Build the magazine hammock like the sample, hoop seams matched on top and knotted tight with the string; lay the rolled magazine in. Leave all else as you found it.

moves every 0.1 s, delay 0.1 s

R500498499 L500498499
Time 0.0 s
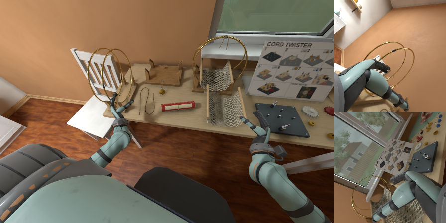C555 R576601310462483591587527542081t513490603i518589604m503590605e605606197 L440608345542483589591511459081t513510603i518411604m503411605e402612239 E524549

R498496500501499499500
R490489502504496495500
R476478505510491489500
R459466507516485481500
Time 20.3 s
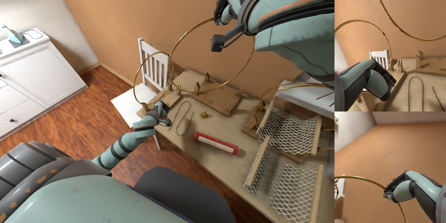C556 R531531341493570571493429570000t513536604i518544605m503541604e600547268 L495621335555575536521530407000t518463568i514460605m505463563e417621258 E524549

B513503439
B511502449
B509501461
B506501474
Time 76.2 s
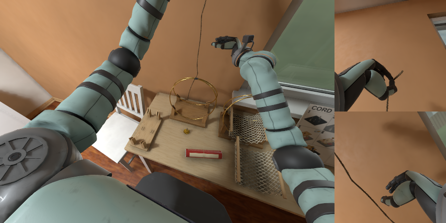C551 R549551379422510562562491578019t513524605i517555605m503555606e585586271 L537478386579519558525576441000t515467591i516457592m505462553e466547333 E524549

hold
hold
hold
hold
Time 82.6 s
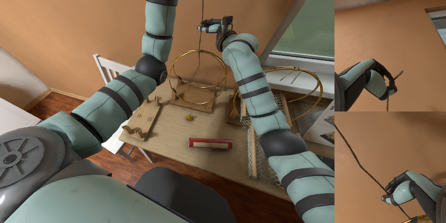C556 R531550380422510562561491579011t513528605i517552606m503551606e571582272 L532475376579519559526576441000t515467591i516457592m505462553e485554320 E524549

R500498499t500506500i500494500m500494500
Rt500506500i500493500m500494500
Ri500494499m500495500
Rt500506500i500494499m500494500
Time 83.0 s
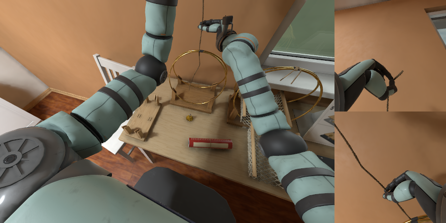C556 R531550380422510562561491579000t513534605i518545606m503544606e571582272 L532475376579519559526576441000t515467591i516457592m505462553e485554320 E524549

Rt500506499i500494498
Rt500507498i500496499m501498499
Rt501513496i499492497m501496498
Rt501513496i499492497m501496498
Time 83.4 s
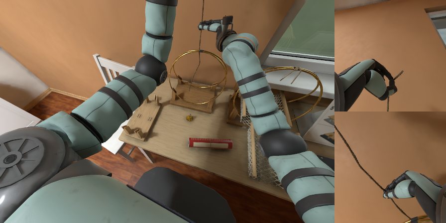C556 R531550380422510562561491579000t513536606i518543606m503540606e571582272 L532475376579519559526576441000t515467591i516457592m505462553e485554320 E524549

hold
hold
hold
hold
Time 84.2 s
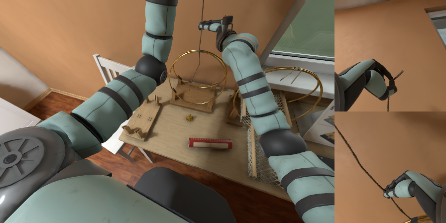C556 R531550380422510562561491579000t513537605i519543606m504539606e571582272 L532475376579519559526576441000t515467591i516457592m505462553e485554320 E524549

hold
R499500496501498496500e511494500 L492509493502504501500e483513507
R498501493502495491500e520491499 L484521489503508503500e469526511
R497502490503494487500e523489498 L478532487504511505500e463535509
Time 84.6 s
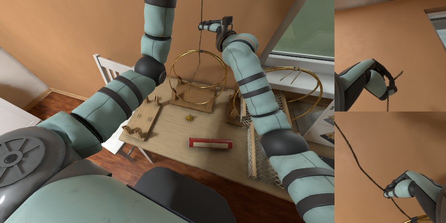C556 R531550380422510562561490579000t513537605i519543606m504539606e572582272 L532475376579519558525577441000t515467591i516457592m505462553e482556321 E524549

R497502489503493485500e524487498 L474538484505514506500
R497503488503492484500 L472540481506515506500
R497503487503491484500 L472540480506516506500
R497503487503491484500 L472540480506516507500
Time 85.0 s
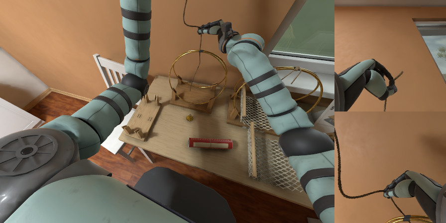C556 R529552376420526554548474584000t513537605i519543606m504539606e582577271 L521492369588521543507583444000t515467591i516457592m505462553e465573324 E524549

R497503487503491484500 L472541481506516507500
R497503487503491484500 L472542482505515507500
R497503487503491484500 L474542484504514506500e457528481
R497503487503492484500 L478545489501510505500e469529477
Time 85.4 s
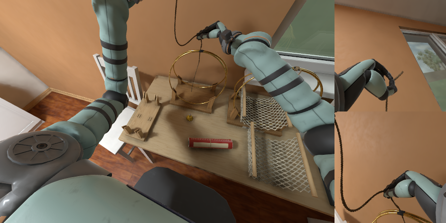C556 R528555370422543545528460587000t513537605i519543606m504539606e592569270 L509511360593527525487587452000t515467591i516457592m505462553e442587320 E524549

R497503488503492484500 L483548494498505504500e477530474
R497503487503491484500 L488550500495500503500e485530472
R497503487503491484500 L491551505493497503500e492528472
R496503487503492484500 L493550507492495503500e495526472
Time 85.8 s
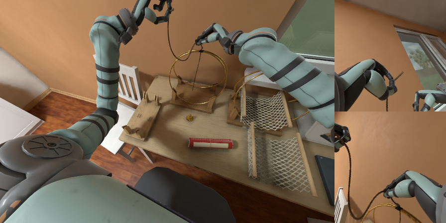C556 R527558366429560538507452587000t513537605i519543606m504539606e597559269 L501533358593533517479585452000t515467591i516457592m505462553e432600309 E524549

R495504487503492484500 L493550507492495503500e496523471
R496503486503491484500 L493550506492495503500e498521471
R496503486503491484500 L494550507492495503500e499519473
R496504487503492484500 L500549508492497504500e501514480
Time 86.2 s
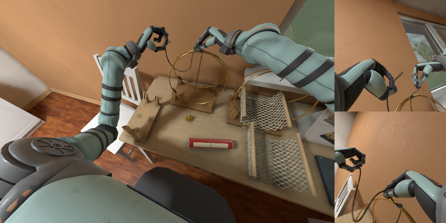C556 R526561361441574533483449584000t513537605i519543606m504539606e599552268 L497556362590538520480578441000t515467591i516457592m505462553e430611296 E524549

R495504487503492484500 L507548510493500505500e503508488
R496504488503492484500 L516546512494504507500e506502499
R496503488503492485500 L524542513495507509500e509497509
R497502490502494489500 L528539512496508509500e513494514
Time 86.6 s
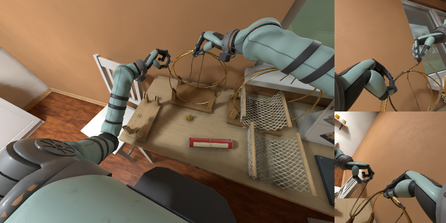C556 R524563356455584531464451579000t513537605i519543606m504539606e600547269 L499576366588545517477571433000t515467591i516457592m505462553e431615290 E524549

R498501492502496492500 L530535511497508508500
R499500495501498495500 L530525506498505505500
R500499497 L530515500500501503500
L532507496501499501500
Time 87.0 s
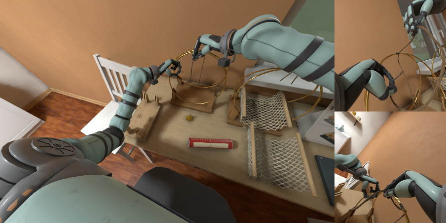C556 R523565353467589531450455574000t513537605i519543606m504539606e600544268 L513594371583556503460563433000t515467591i516457592m505462553e438613294 E524549

L533503493502499500500
L533501493503499499500
L531501495504499499500
L526501497507501500500e511496506
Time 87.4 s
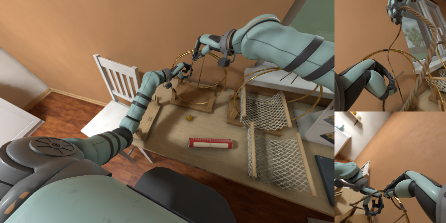C556 R523565353467589531450456574000t513537605i519543606m504539606e599544269 L527597370583556506461565434000t515467591i516457592m505462553e447614294 E524549

L521501500510504501500e505492512
L519501502513507502500e509490514
L520501503515509503500e515488514
L521501503516509504500
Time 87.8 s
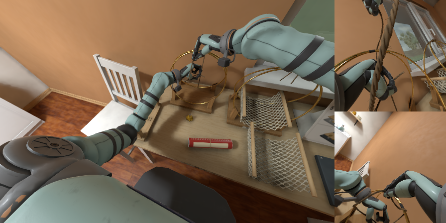C556 R523565353467589531450456574000t513537605i519543606m504539606e599544268 L538599370582556509457573447000t515467591i516457592m505462553e451612297 E524549

L521501503516509504500e516485516
L519501503515509503500e513483517
L517501503514508503500e515483515
L514500502511507503500e516486511
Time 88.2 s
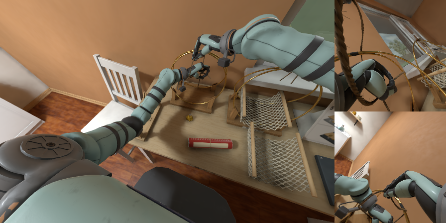C556 R523565353467589531450456574000t513537605i519543606m504539606e599544268 L547600372581558511447580472000t515467591i516457592m505462553e458606303 E524549

L510499501508505502500
Rt500505498i499498499m500502499 L505498500505502501500
Rt500492500i500508500m499511500
Rt499480500i499511499m500516500
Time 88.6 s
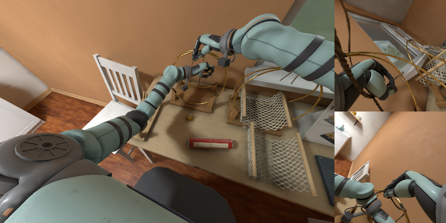C556 R523565353467589531450456574000t513538605i519543606m504539605e599544268 L551601373580558512443581486000t515467591i516457592m505462553e462601306 E524549

Rt500483499i499518500m500518500
Rt500486499i499513500
Rt500495499i500507500 L500499499
Ri500501500
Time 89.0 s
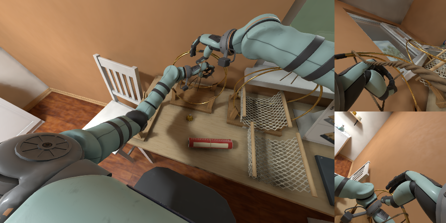C556 R523565353467589531450456574023t512522605i518558606m504557605e599544268 L551601373580558513443581486000t515467591i516457592m505462553e463602306 E524549

R501498497
R508497492
R516495488
R518495486
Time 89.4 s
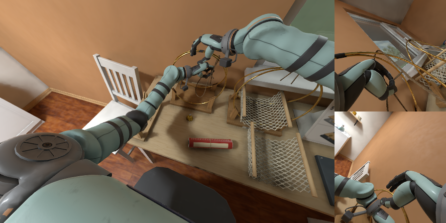C556 R525564351467589531450456574027t512520604i518559606m504559605e601544267 L552601373580558513443581486000t515467591i516457592m505462553e463601306 E524549

R516496487
R509497492
hold
hold
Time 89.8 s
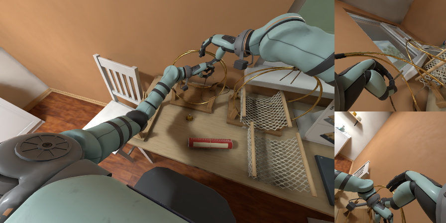C556 R531563347467589531450455574027t512520604i518559606m504559605e606544262 L551601373580559513443581486000t515467591i516457592m505462553e462602306 E524549

hold
hold
hold
hold
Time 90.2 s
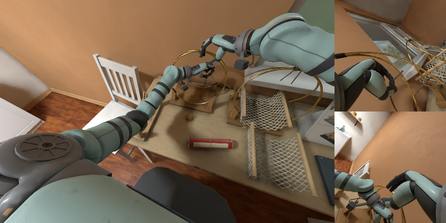C556 R531563347467589531450456574027t512520604i518559606m504559605e607543262 L552601373580559513443581486000t515467591i516457592m505462553e463601306 E524549

L499497498
hold
hold
hold
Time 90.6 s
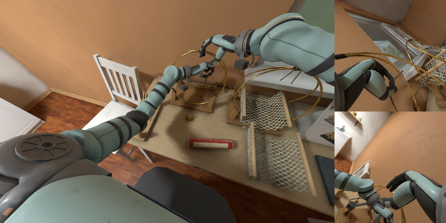C556 R531563347467589531450456574027t512520604i518559606m504559605e606543262 L551601373580559513443581486000t515467591i516457592m505462553e462602306 E524549

R503497498499502504500t500503500i500496500m500498500 L494497497496498499500
R507495497498504509500i500498500m500499500 L488497496492496498500
R510494496498506512500t501507499i500495499m500498500 L483496496489495498500
R511494495498507514500t501500500i500499500 L480495495486494497500
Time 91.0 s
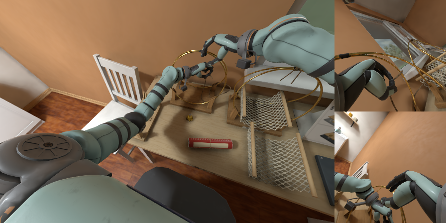C556 R533562347462587530455454576024t512521604i518557606m504558605e608544261 L549600372580558512445581479000t515467591i516457592m505462553e460604305 E524549

R512494495497508516500t500503499i500496499 L478495494485493497500
R512493496497508516500t500499500i500500501m500498500 L477495494485492497500
R512493496497508516500t500501500i500499500m500499500 L478496495485492497500
R512493495497508516500t500505499i500497499m500498499 L479495495485493496500
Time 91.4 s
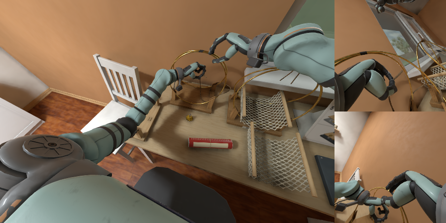C556 R538560346446578533476449582019t513524604i518554605m504557605e613549256 L540599370582557508451576456000t515467591i516457592m505462553e449608302 E524549

R512494495497508516500t500499501i500501500m500499501 L478494494488494496500
R512494496497508516500m500499500 L477494494491495497500
R512494496497508516500 L474492494493496498500
R512494495497508515500 L471490493496496499500
